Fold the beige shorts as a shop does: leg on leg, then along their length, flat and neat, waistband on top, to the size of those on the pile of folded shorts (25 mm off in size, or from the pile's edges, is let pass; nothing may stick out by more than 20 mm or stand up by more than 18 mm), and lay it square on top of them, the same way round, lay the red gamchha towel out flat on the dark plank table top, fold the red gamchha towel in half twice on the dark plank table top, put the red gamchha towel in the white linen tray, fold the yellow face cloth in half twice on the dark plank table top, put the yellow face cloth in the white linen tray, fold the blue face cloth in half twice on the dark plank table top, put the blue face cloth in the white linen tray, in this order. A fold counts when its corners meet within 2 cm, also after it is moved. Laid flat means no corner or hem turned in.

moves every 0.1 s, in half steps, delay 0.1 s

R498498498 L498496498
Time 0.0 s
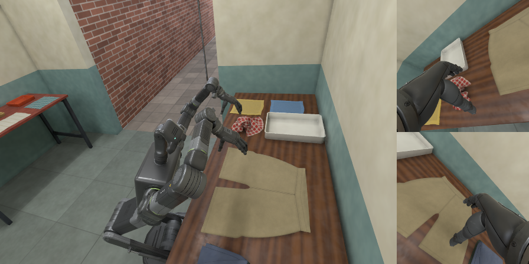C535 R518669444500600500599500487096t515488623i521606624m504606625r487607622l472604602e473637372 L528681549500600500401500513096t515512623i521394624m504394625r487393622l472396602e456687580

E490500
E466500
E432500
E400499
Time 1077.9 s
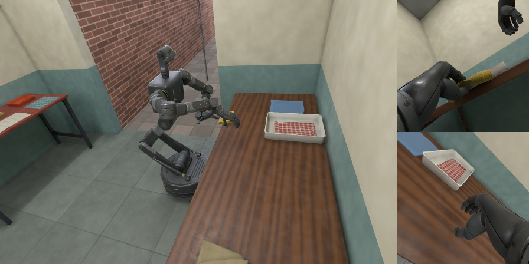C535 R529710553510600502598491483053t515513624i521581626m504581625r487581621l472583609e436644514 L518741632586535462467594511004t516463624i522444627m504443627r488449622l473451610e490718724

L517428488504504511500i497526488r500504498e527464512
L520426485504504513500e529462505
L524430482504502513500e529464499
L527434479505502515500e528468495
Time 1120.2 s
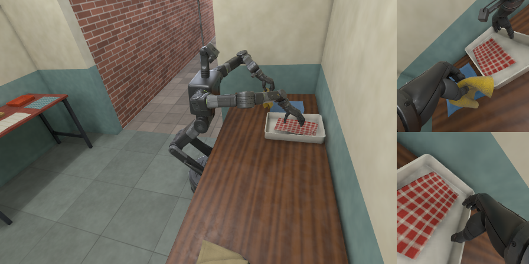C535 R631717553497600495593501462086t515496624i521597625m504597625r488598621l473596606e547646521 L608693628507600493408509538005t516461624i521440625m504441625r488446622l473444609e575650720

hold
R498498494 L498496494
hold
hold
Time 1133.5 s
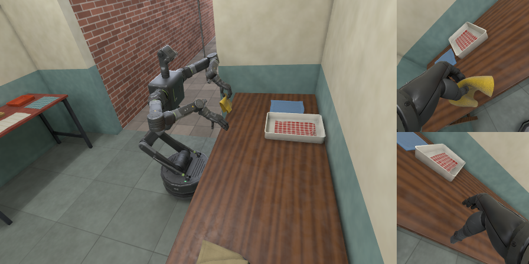C535 R508710552515599501594486469093t515493624i521600626m504601625r488602621l472601604e417657508 L528699634504600494408505539005t516461624i521440625m504441625r488446622l473444609e512649727

L483528436501500504500
L486530437501500504500
L488534439502500506500
L491532446
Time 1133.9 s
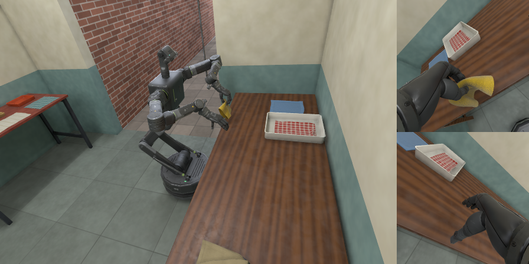C535 R508710552515599501594486469093t515493624i521601626m504601625r488602621l472601604e417657508 L525705621501600496408502539005t516462624i521440625m504441625r488446622l473444609e517649713

L492528456501500504500
L496518474
hold
hold
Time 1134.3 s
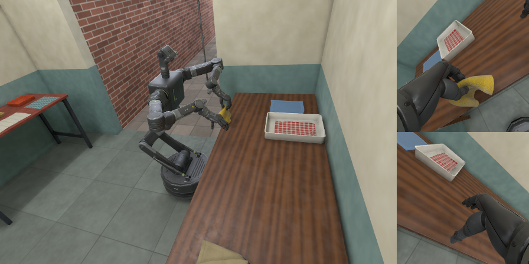C535 R508710552515599501594486469093t515493624i521601626m504601625r488602621l472601604e417657508 L524710613499600497408500539006t516462624i521440625m504441625r488446622l473444609e519653702

L499498503
hold
hold
hold
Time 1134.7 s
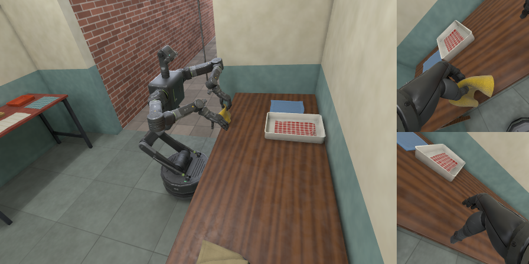C535 R508710552515599501594486469093t515493624i521601626m504601625r488602621l472601604e417657508 L524710613499600497408500539005t516462624i521440625m504441625r488446622l473444609e519653702

hold
hold
hold
hold
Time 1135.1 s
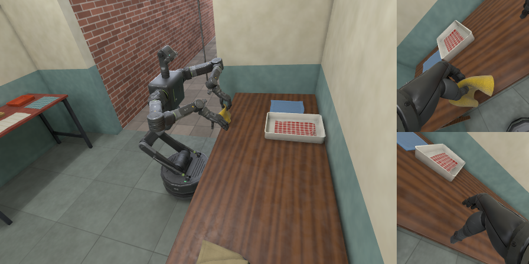C535 R508710552515599501594486469093t515493624i521600626m504601625r488602621l472601604e417657508 L524710613499600497408500539005t516462624i521440625m504441625r488446622l473444609e519653702

L491498505501500504500
L482498508503500508500
L472498511506500513500e499492496
L466498513508500516500e499492496
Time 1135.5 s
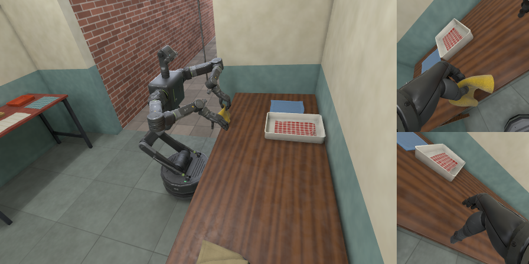C535 R508710552515599501594486469093t515493624i521601626m504601625r488602621l472601604e417657508 L522710614495600498408497539006t516462624i521440625m504441625r488446622l473444609e519653702

L466500511508500518500e499490498
L470502510508500518500e501498496
L478504509508500518500e501502496
L484508508506500519500e501508496
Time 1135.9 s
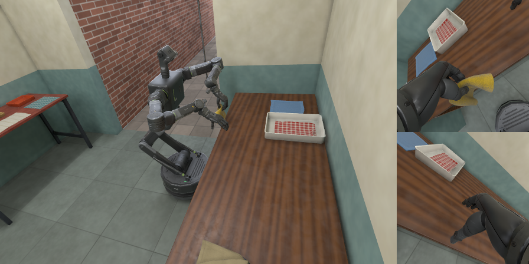C535 R508710552515599501594486469093t515493624i521601626m504601625r488602621l472601604e417657508 L515711616484599504409483538005t516462624i521440625m504441625r488446622l473444609e519651701

L489516506506502519500
L493528504508500518500
L497542503508500516500
L500550500504500513500
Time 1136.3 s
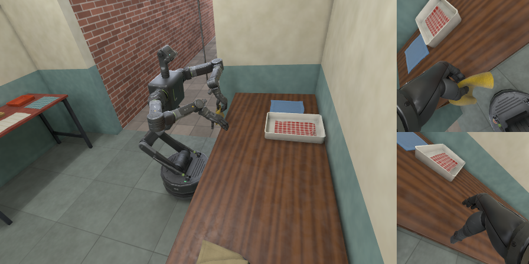C535 R508710552515599501594486469093t515493624i521601626m504601625r488602621l472601604e417657508 L513715616471595509412470537005t516462624i521440625m504441625r488446622l473444609e519654700

L512548498
L525538494500500500500
L537530490498500494500
L541528489497500491500
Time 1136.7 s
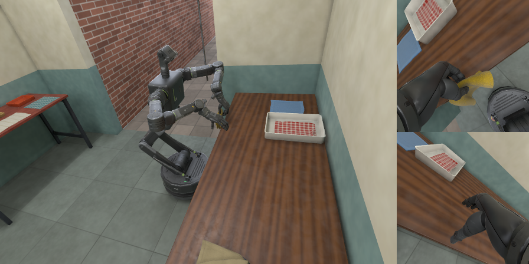C535 R508710552515599501594486469093t515493624i521601626m504601625r488602621l472601604e417657508 L516724615468594510413466537005t516462624i521440625m504442625r488446622l473444609e520660699

L541526491494500487500
L535526492492500484500e501510496
L529524492492500482500
L525520494491500480500
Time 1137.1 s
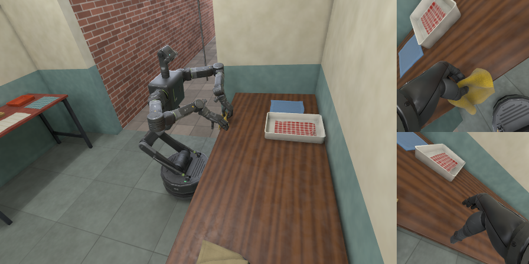C535 R508710552515599501594486469093t515493624i521601626m504601625r488602621l472601604e417657508 L524730613476597507411475538005t516462624i521440625m504441625r488446622l473444609e520663698

L522516495491500480500
L518512496492500482500
L514508498492498482500
L512506498492500482500
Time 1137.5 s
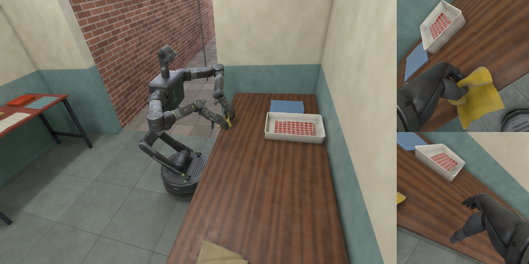C535 R508710552515599501594486469093t515493624i521600626m504601625r488602621l472601604e417657508 L529733611489599501409489539005t516461624i521440625m504441625r488446622l473444609e520665698

L508502499493500485500
L504500501494500489500
L501498502
hold
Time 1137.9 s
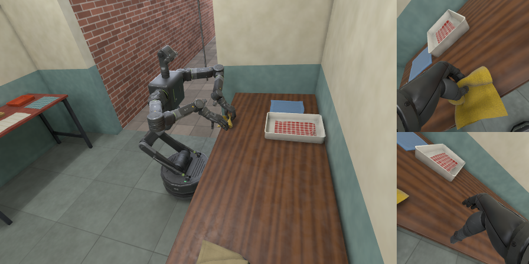C535 R508710552515599501594486469093t515493624i521600626m504601625r488602621l472601604e417657508 L531734610498600497408499539005t516461624i521440626m504441625r488446622l473444609e520667699

hold
hold
hold
L502498506
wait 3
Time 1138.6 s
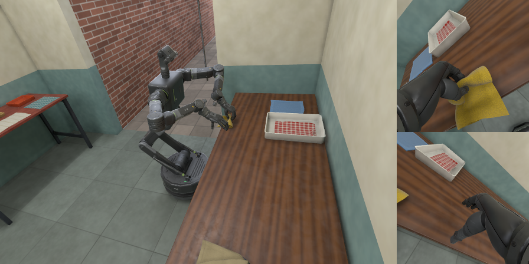C535 R508710552515599501594486469093t515493624i521601626m504601625r488602621l472601604e417657508 L532734611498600497408499539005t516461624i521440626m504441625r488446622l473444609e520667699

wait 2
L500498500501500502500t501483493i499511496m500506497
L502498499501500504500t500488495i499509497m500505498r500499500l499499500
L504498499502500506500t499498499i500503499m500501499r500495500l499495500
L504498501502500506500t499505501i501500500m500498500r500493500l500494500
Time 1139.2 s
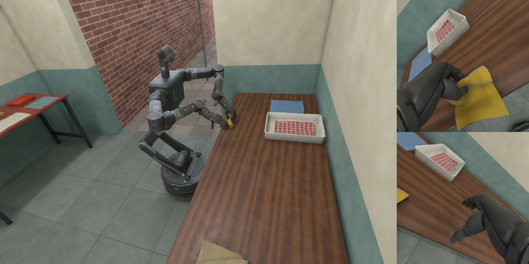C535 R508710552515599501594486469093t515493624i521600626m504601625r488602621l472601604e417657508 L532734611496600498408497539006t516462624i521440625m504441625r488445622l473444609e520667699

L506498500503500503500t499506501i500499500m500498500r500494500l500494500
L508498499503500503500t499508501i500497500m500496500r500494500l500494500
L508498499501500504500t499505500i500499500m500498500r500498500l500497500e500492494
L510498499502500506500t499508500i500495500m500495500r500495500l500495500
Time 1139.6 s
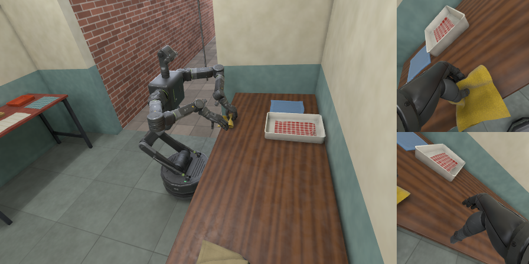C535 R508710552515599501594486469093t515493624i521601626m504601625r488602621l472601604e417657508 L533734610493600500408494539017t515470625i521437626m504437626r488437622l472435609e520666698

L512498498502500506500t500501500i500499500m500499500r500498500l500498500
L511498496t500503500i500495500m500495500r500494500l500494500
L514498498501500504500t501500500i500498500m500498500r500498500l500498500
L514498498501500504500t500505500i500494500m500494500r500494500l500494500
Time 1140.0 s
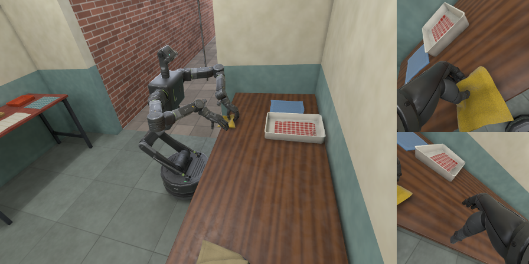C535 R508710552515599501594486469093t515493624i521601626m504601625r488602621l472601604e417657508 L536734609490599501408490539025t515474625i521433626m504433626r487433622l473430610e520665697

L516496497t500501500i500499500m500499500r500499500l500499500
L514492498t500506500i500495500m500495500r500494500l500494500
L514486498t500501500i500499500m500499500r500499500l500499500
L512478498499500498500t500506500i500494500m500494500r500494500l500494500
